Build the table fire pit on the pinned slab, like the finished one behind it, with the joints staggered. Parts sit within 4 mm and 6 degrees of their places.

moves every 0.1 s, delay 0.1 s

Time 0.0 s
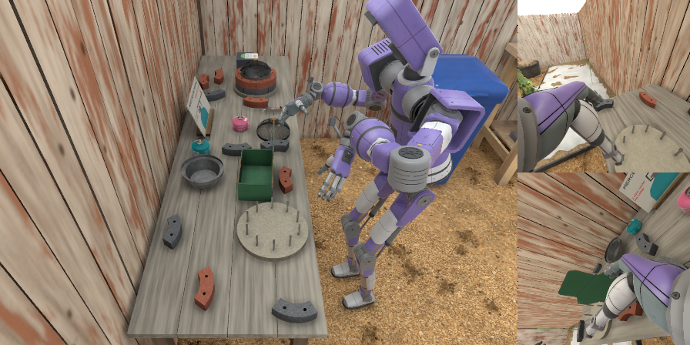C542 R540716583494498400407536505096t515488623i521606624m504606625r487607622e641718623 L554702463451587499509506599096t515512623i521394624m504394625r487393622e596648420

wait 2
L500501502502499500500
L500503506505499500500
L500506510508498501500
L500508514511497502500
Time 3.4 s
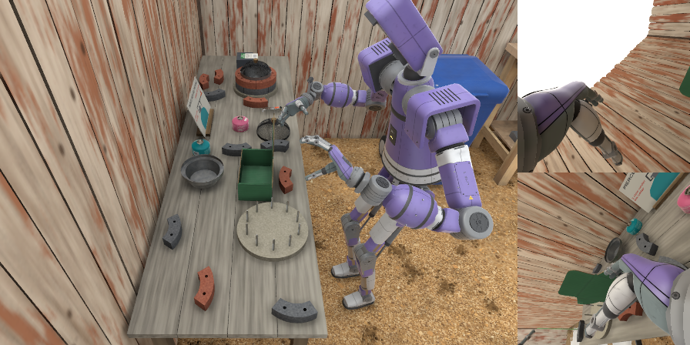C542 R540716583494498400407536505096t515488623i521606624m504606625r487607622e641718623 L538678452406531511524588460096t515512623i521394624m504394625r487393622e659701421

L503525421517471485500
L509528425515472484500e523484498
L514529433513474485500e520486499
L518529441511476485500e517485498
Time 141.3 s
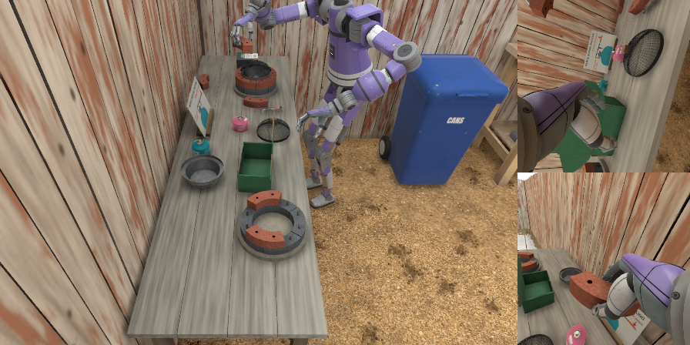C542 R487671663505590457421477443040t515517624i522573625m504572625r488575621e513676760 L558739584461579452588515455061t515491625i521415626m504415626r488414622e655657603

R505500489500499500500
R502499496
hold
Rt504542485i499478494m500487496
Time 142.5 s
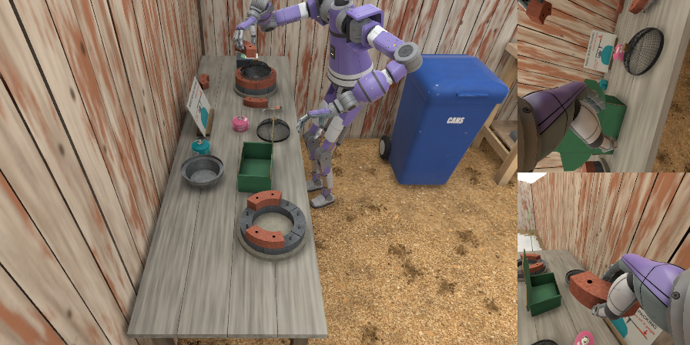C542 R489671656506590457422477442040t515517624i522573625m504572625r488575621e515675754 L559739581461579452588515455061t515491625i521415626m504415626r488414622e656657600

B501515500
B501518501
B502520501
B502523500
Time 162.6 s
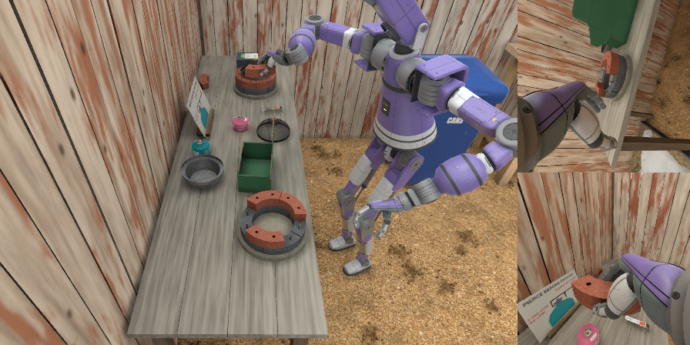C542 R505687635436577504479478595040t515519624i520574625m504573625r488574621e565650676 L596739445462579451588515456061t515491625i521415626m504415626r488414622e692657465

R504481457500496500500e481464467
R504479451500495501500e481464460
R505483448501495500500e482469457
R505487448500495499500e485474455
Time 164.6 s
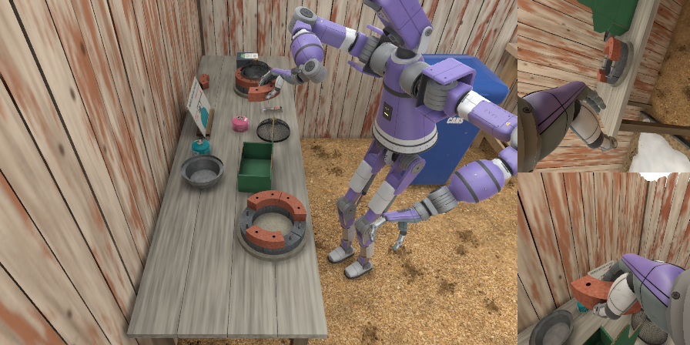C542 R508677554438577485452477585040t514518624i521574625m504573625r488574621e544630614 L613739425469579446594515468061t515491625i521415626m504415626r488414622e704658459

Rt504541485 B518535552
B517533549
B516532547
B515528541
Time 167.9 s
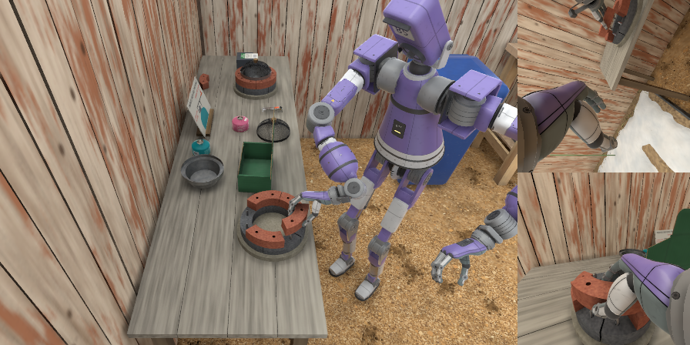C542 R537742458450577461421478557040t515518624i521574625m504572625r488573622e559684526 L645739398481579441598515489061t515491625i521415626m504415626r488414622e729658450

hold
hold
hold
R500501501499499498500
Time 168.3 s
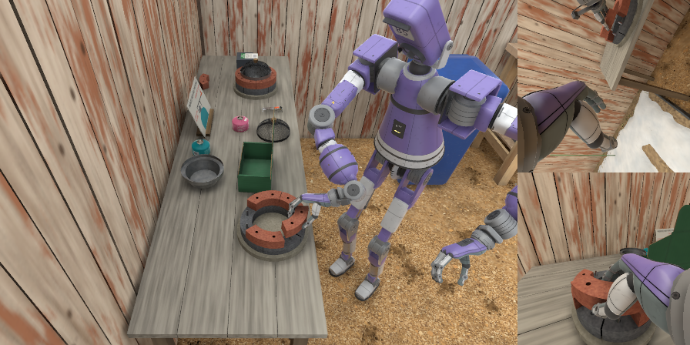C542 R537743458450577460421478557040t515518624i521574625m504572625r488573622e559684526 L645739398481579441598515489061t515491625i521415626m504415626r488414622e729658450

R500504502498499497500e497506507
R500507502e500510507
R500508501e503511504
R501509500e504510502
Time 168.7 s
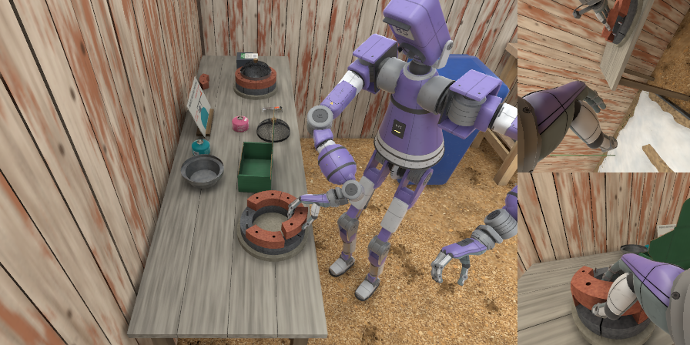C542 R537746458452578459420481557040t515518624i521574625m504572625r488573622e559688529 L645739398481579441598515489061t515491625i521415626m504415626r488414622e729657450

R501510500e505510502
R500510500e505511502
R500510500e505510502
R501511501e506510502
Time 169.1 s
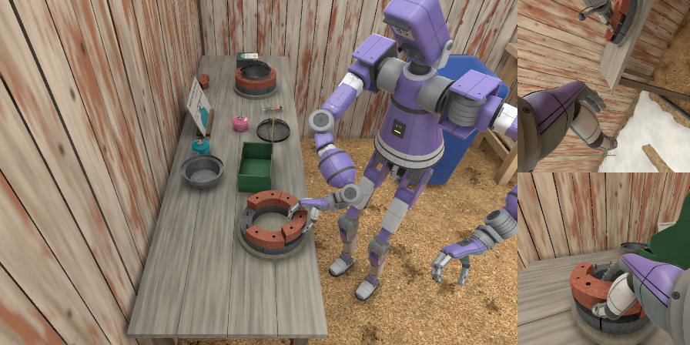C542 R537751458452578459420481557040t515518624i521574625m504572625r488573622e561692529 L645739398481579441598515489061t515491625i521415626m504415626r488414622e729658450

R501510500e506509502
R501509501e505509502
R500506500e504508502
R500503500e503506502
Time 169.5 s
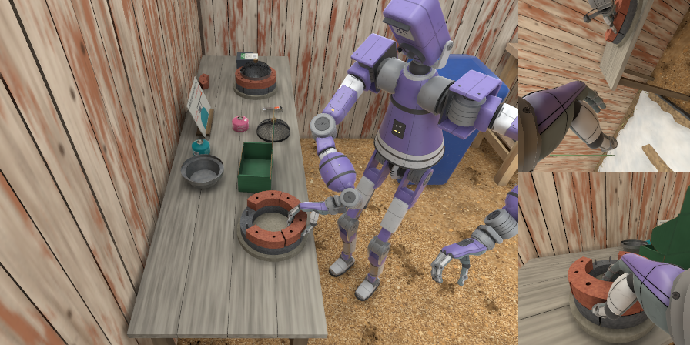C542 R537755458452578459420481557040t515518624i521574625m504572625r488573622e564696530 L645739398481579441598515489061t515491625i521415626m504415626r488414622e729658450

Re502504502
hold
hold
Rt502532491i499483496m501491497r500495499
Rt500511498i500494499m500497499r500498500e501504503
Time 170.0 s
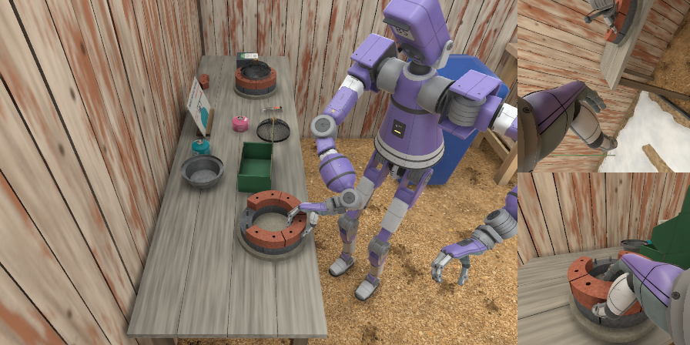C542 R537755458452577459420481557040t515518624i521574625m504572625r488573622e564697530 L645739398481579441598515489061t515491625i521415626m504415626r488414622e729658450

Rt500499500i500501500m500501500r500501500
R501498500t500499500r500502500e501505504
R501497500t500499500i500502500m500502500r500502500e501505504
R500494500t500499500i500502500m500502500r500503500e500503504
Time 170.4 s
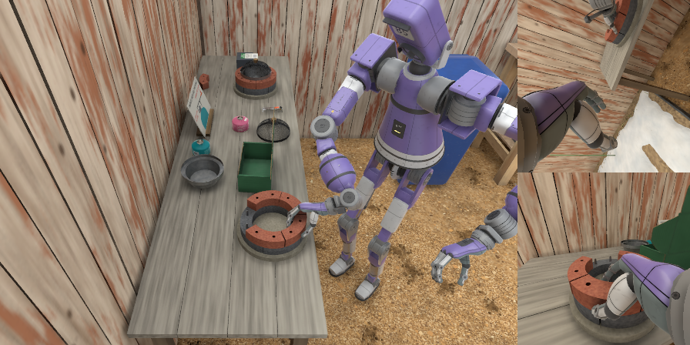C542 R537755458452578459420481557045t515515625i521576625m504574625r488575622e565700532 L645739398481579441598515489061t515491625i521415626m504415626r488414622e729658450

R500488500t500494500i500505500m500506500r500505500e497501504
R499481501t500491500i500510500m500510500r500510500e494497505
R498472502t500489500i500513500m500513500r500512500e489492505
R497462502t500493500i500508500m500509500e485486504
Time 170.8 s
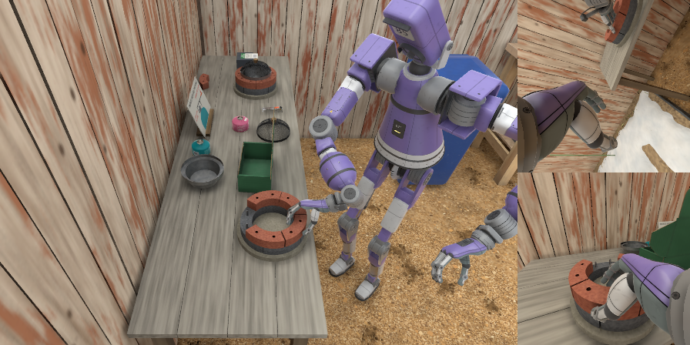C542 R537748458452577459420481557059t515509625i521584626m504582625r488582622e562698533 L645739398481579441598515489061t515491625i521415626m504415626r488414622e729657450

R495456505500501499500t500497500i500503500e482483505
R493449508e480480506
R491450512501502500500e480479508
R488452514e475465506
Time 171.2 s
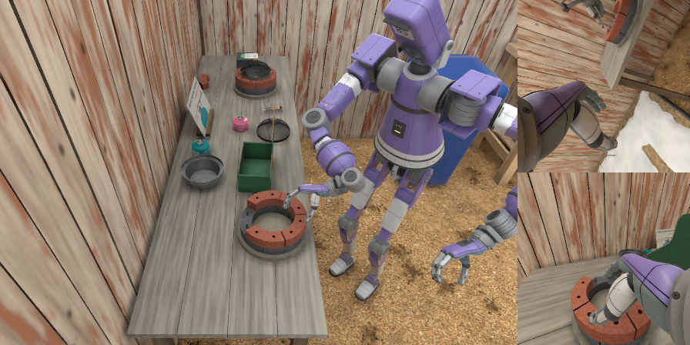C542 R535729461452578459420481558070t515504625i521589626m504589625r488589622e554690536 L645739398481579441598515489061t515491625i521415626m504415626r488414622e729658450

R485453516e470445507
R483453520500502500500e472438511
R481455523e477445517
R479459525501502499500e481454522
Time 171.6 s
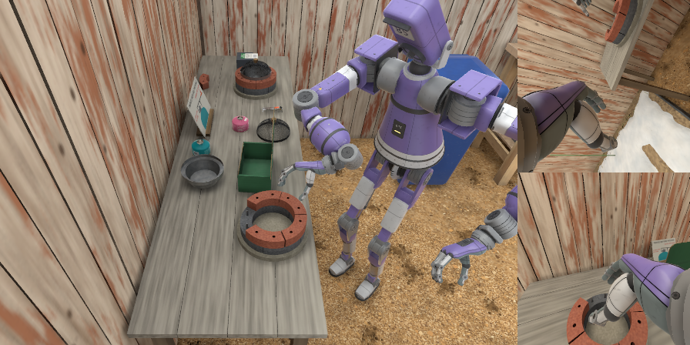C542 R527706470451578460422481559070t515504625i521589626m504589625r488589622e542667541 L645739398481579441598516489061t515491625i521415626m504415626r488414622e729657450

R477462527501502499500e484465527
R476463529e486474531
R474467531500502500500e487480535
R473471532e489484536
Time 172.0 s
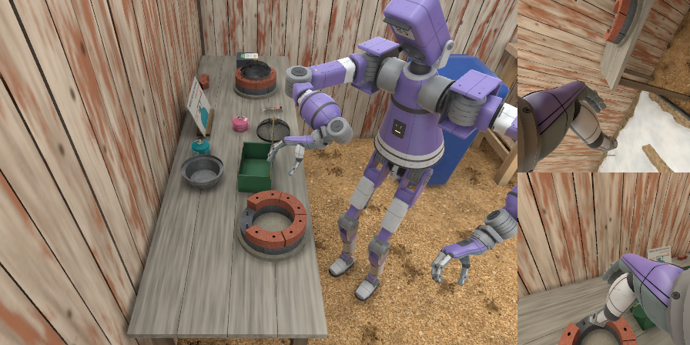C542 R517690483451578462423481561070t515504625i521589626m504589625r488589622e536655555 L645739398481579441598515489061t515491625i521415626m504415626r488414622e729658450

R472475534501502499500e491486538
R471480535e494489539
R474488532e496494536
R478495526500501500500e498498529
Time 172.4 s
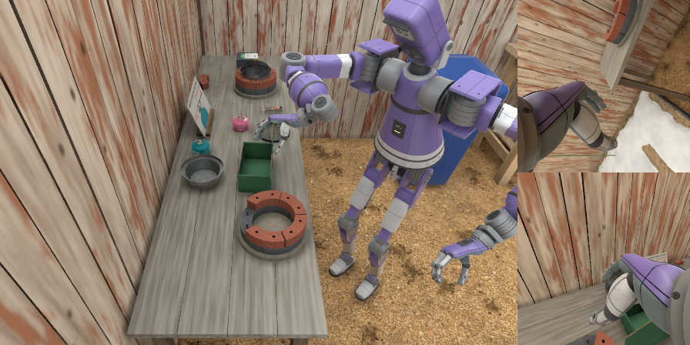C542 R506682495451579463424482562070t515504625i521589626m504589625r488589622e533650571 L645739398481579441598515489061t515491625i521415626m504415626r488414622e729658450

R486501517
R492500509
R497502504
R499501501500501500500
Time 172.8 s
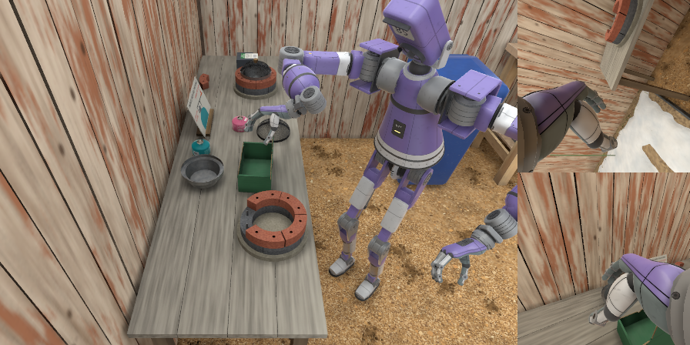C542 R500682502451579464424482563070t515504625i521589626m504589625r488589622e532650577 L645739398481579441598515489061t515491625i521415626m504415626r488414622e729658450

hold
hold
B500499500
B499498500
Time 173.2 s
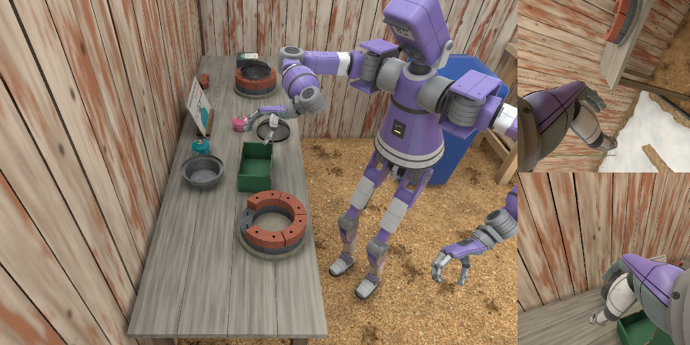C542 R500682502450579464425482563070t515504625i521589626m504589625r488589622e532651577 L645739398481579441598515489061t515491625i521415626m504415626r488414622e729658450

B497496500
B496494500
B495492500
B494489500
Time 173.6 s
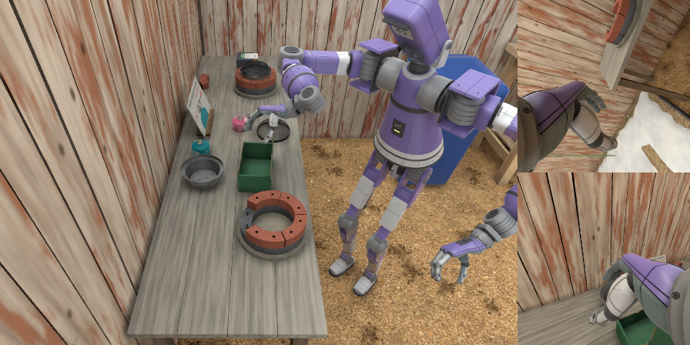C542 R500682505450579464425482563070t515504625i521589626m504589625r488589622e532651579 L645739401481579441598515489061t515491625i521415626m504415626r488414622e729658453

B493487500
B492485500
B491483501
B490481501
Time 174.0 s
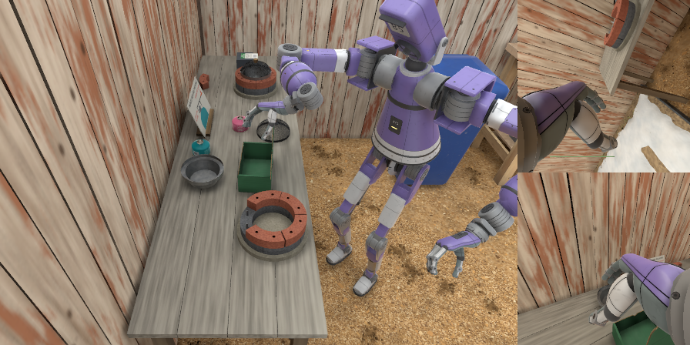C542 R499682510450579464425482563070t515504625i521589626m504589625r488589622e530651586 L644739407481579441598515489061t515491625i521415626m504415626r488414622e727658460

B489480500
B488478500
B486476500
B485474501
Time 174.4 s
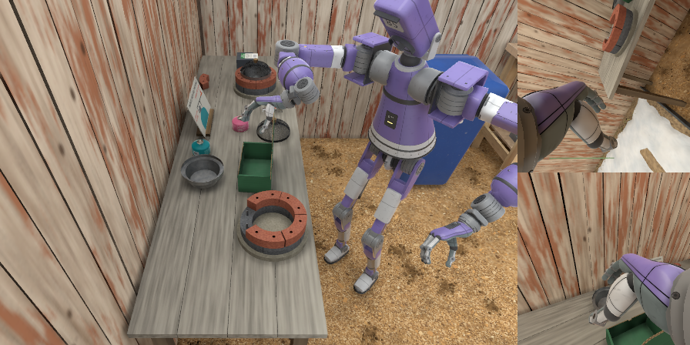C542 R497682520451579464425482563070t515504625i521589626m504589625r488589622e528651597 L642739417481579441598515489061t515491625i521415626m504415626r488414622e725658471

B484472501
B484471501
B483469500
B483468500
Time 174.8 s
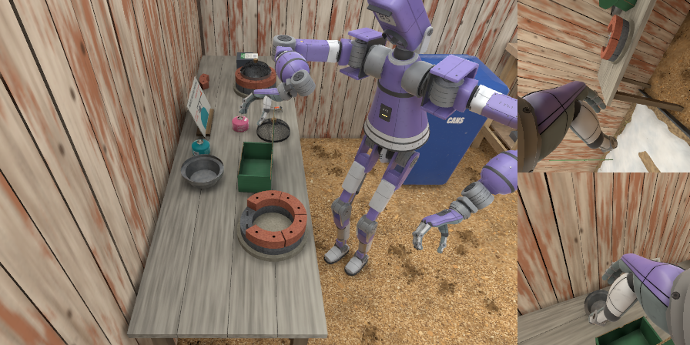C542 R494682536451579464425482563070t515504625i521589626m504589625r488589622e526651610 L639739433481579441598515489061t515491625i521415626m504415626r488414622e723658485

B482467501
B481465501
B480465501
B479463500
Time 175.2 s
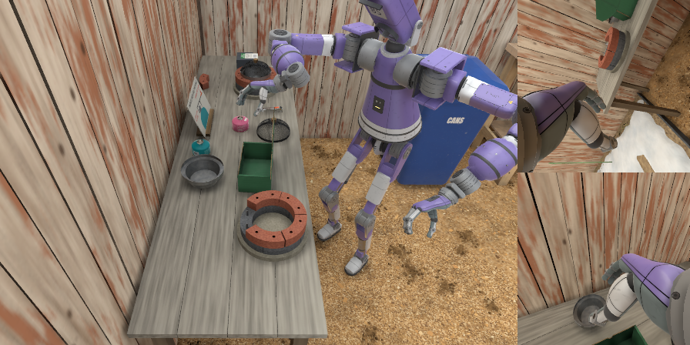C542 R491682550451579464425482563070t515504625i521589626m504589625r488589622e522651627 L637739447481579441598515489061t515491625i521415626m504415626r488414622e720658502

B479462500
B479462501
B478461501
B478461501
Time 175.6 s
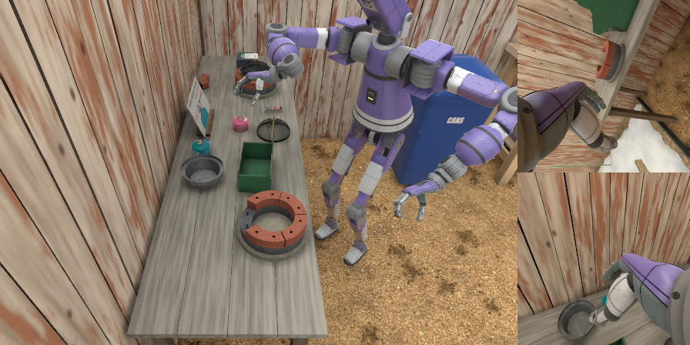C542 R488682568451579464424482563070t515504625i521589626m504589625r488589622e519651645 L634739466481579441598515489061t515491625i521415626m504415626r488414622e716658520

B478459501
B478459501
B477460500
B477459500
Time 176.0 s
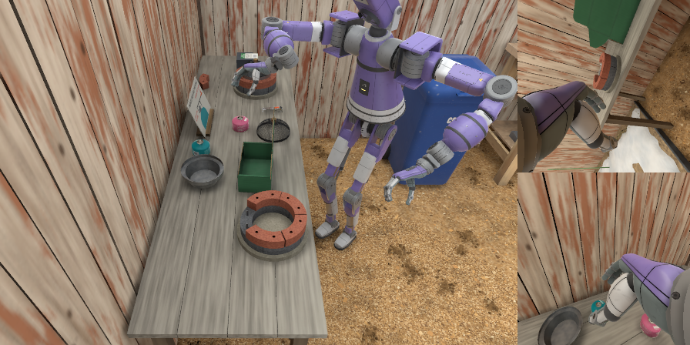C542 R484682587451579463424482563070t515504625i521589626m504589625r488589622e515651665 L630739485481579441598515490061t515491625i521415626m504415626r488414622e713658540

B477459501
B477458501
B478460501
B478459501
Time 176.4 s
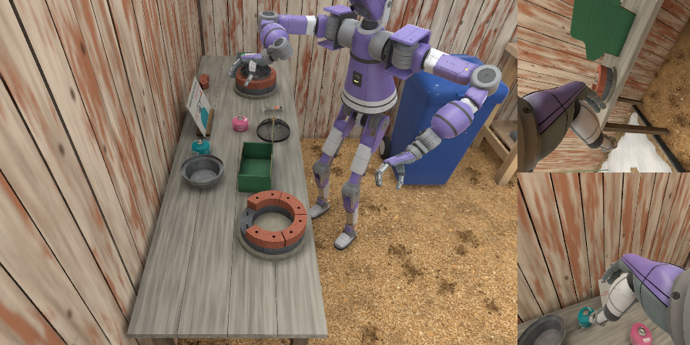C542 R480682607451579463424482563070t515504625i521589626m504589625r488589622e511651684 L626739505481579441598515490061t515491625i521415626m504415626r488414622e709658560

B478460501
B477460501
B478462500
B479463500
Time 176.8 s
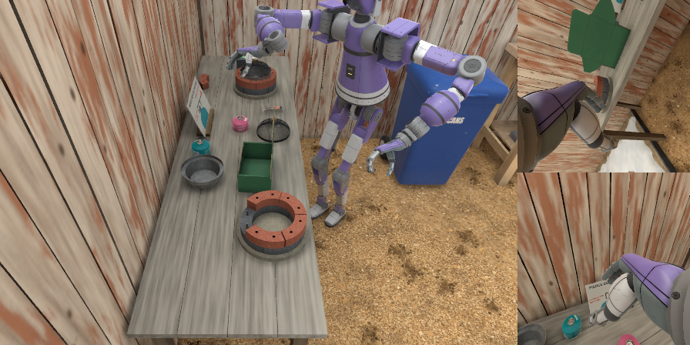C542 R476682629451579463424482562070t515504625i521589626m504589625r488589622e507651703 L622739527482579441598515490061t515491625i521415626m504415626r488414622e705658580

B480463501
B480464501
B481465501
B481466500
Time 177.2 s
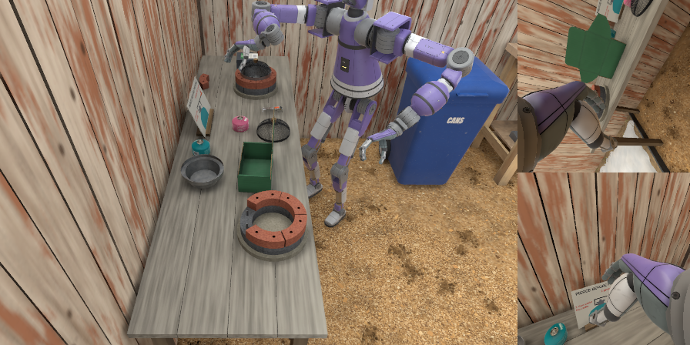C542 R473682643451579463424482562070t515504625i521589626m504589625r488589622e503651721 L619739542482579441598515490061t515491625i521415626m504415626r488414622e702658598

B482467501
B482468501
B483470501
B484471500
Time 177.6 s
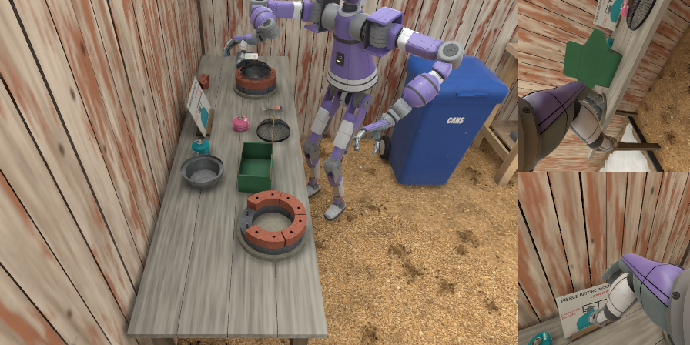C542 R470682659451579463424482562070t515504625i521589626m504589625r488589622e500651736 L617739558482579441598515490061t515491625i521415626m504415626r488414622e699658613

B485473500
B486475500
B487477501
B488479501
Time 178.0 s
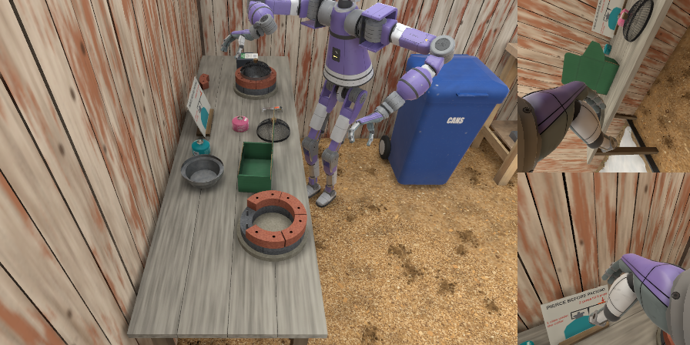C542 R467682672451579463424482562070t515504625i521589626m504589625r488589622e497651748 L614739571482579441598515490061t515491625i521415626m504415626r488414622e696658626

B489480500
B490482500
B492484500
B493486500
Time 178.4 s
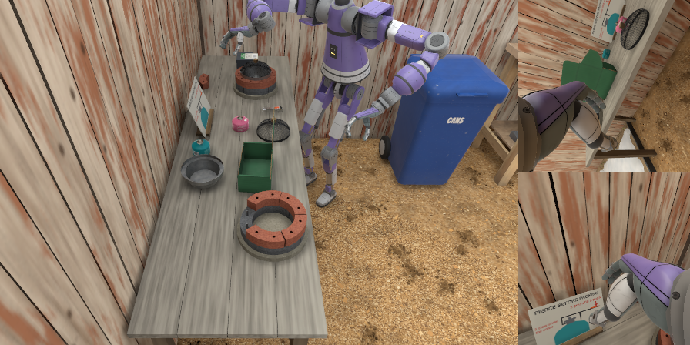C542 R465682681451579463424482562070t515504625i521589626m504589625r488589622e495651757 L612739580482579441598515491061t515491625i521415626m504415626r488414622e694658635

B493489500
B494491501
B496492501
B497494500
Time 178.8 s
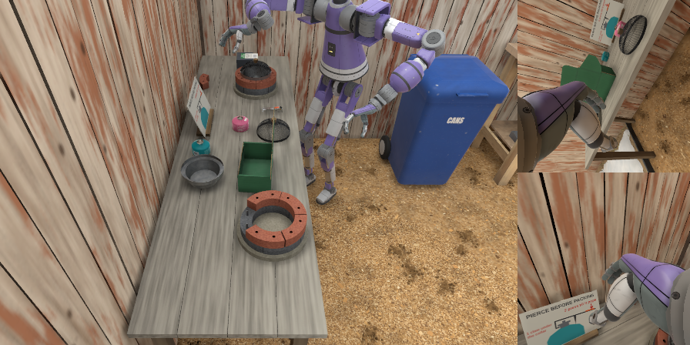C542 R464682686451579463423482562070t515504625i521589626m504589625r488589622e494651762 L611739586482579441598515491061t515491625i521415626m504415626r488414622e694658640

hold
hold
hold
R498500503502500501500
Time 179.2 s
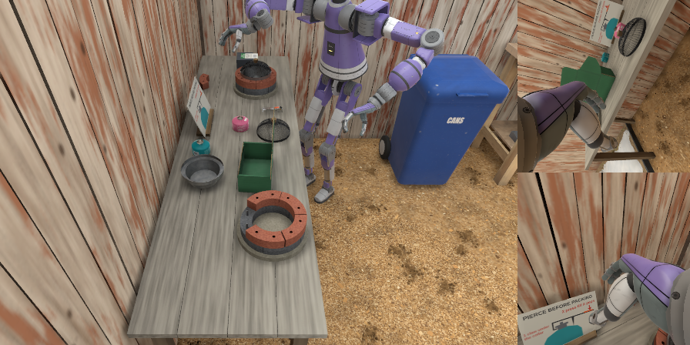C542 R464682687451579463424482562070t515504625i521589626m504589625r488589622e494651762 L611739587482579441598515491061t515491625i521415626m504415626r488414622e693658640

R494502510505499502500
R487507520510498504500
R482514529514497505500
R478520535516497505500e501503527
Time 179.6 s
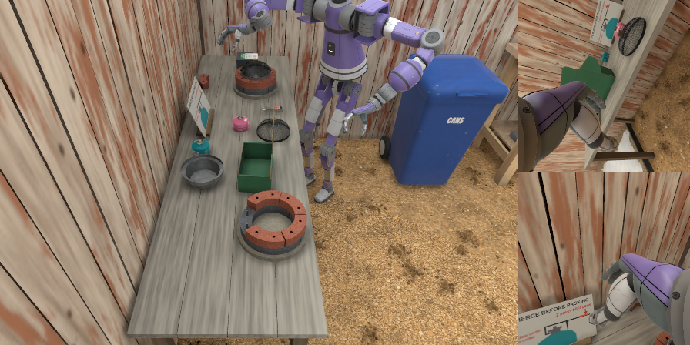C542 R460684693448580471423472558070t515504625i521589626m504589625r488589622e494651768 L611739587482579441598515491061t515491625i521415626m504415626r488414622e693658640

R476525538517496504500e502503529
R474527540518496503500e503505529
R476528539518496501500e504507526
R476530538518495499500e505507525
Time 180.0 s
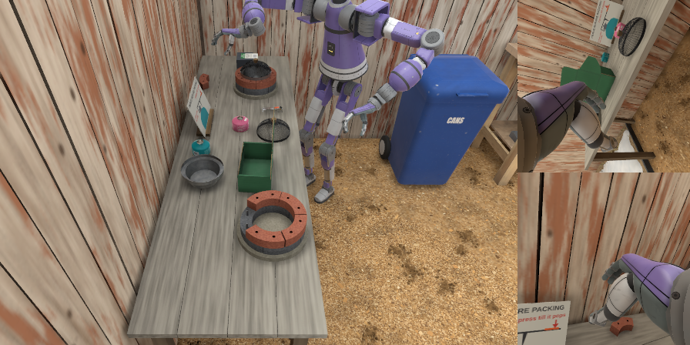C542 R448697713445583491422453541070t515504625i521589626m504589625r488589622e495653780 L611739587482579441598515491061t515491625i521415626m504415626r488414622e694658640

R476531537517495498500e506507523
R476533537517495497500e506507520
R476533536516495495500e505506517
R477536535515495494500e504506514
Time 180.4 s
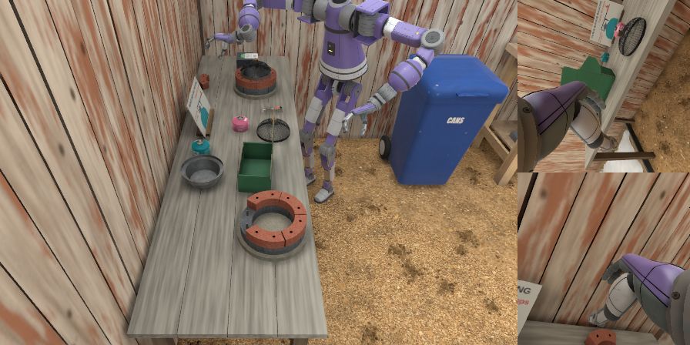C542 R438709727449585507418449524070t515504625i521589626m504589625r488589622e497656789 L611739587482579441598516491061t515491625i521415626m504415626r488414622e693658640

R478536534514495493500
R478537533513494492500
R478539532512494491500
R479540531511494490500
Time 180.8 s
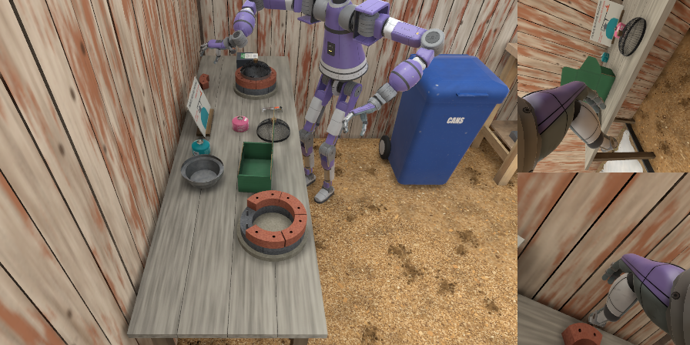C542 R428727744458588523410456505070t515504625i521589626m504589625r488589622e499660792 L611739587482579441598515491061t515491625i521415626m504415626r488414622e694658640

R480542530510493489500e499507496
R481545528509493488500
R483543524507494489500
R487539519506494489500e499518489
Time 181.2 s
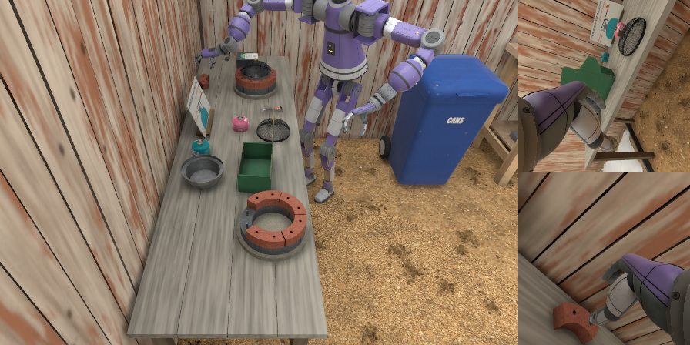C542 R421744755470590531405471492070t515504625i521589626m504589625r488589622e498664789 L611739587482579441598515491061t515491625i521415626m504415626r488414622e693658640

R490533515505494489500
R493523510503496493500
R496513504501497497500
hold
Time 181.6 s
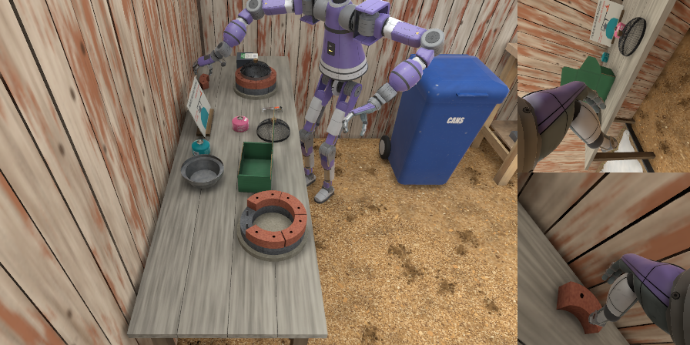C542 R417756761479591535403484484070t515504625i521589626m504589625r488589622e498670785 L611739587482579441598515491061t515491625i521415626m504415626r488414622e693658640

R500501501
hold
hold
hold
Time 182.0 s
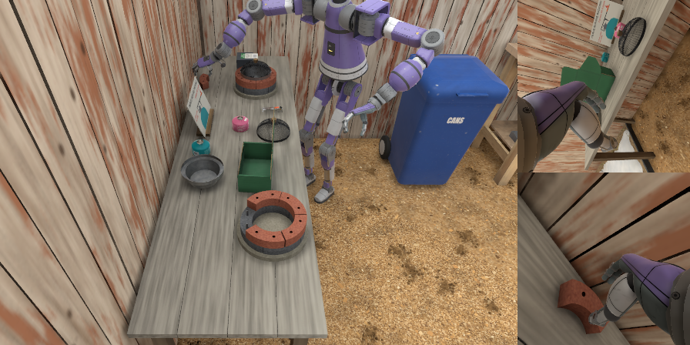C542 R417757762479591535403484483070t515504625i521589626m504589625r488589622e498670785 L611739587482579441598515491061t515491625i521415626m504415626r488414622e693658640

R499506501t500504500i500496500m500495500r500496499
R498513503
R498520503t500504500i500496500m500495500r500496500
R497522503500501499500t500504500i500496500m500495500r500495500
